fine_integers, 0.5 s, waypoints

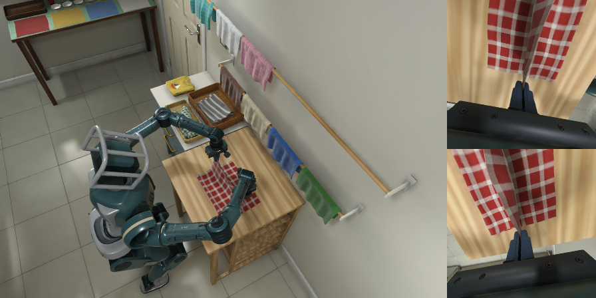R 535 -212 121, 0 -1 -100, 100 -1 0, 2. L 532 58 123, 2 0 -100, -100 2 -2, 2. Base. Camera 66 -754 1510, 31 50 -81, 87 -49 3
53503,-21233,12070,22289,22064,-104,198,53201,5801,12350,-21909,22350,-166,197,0,0,0

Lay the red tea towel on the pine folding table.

57350,-21342,7844,22318,22063,-76,298,57048,5675,8138,-21924,22361,-128,296,0,-5,-1
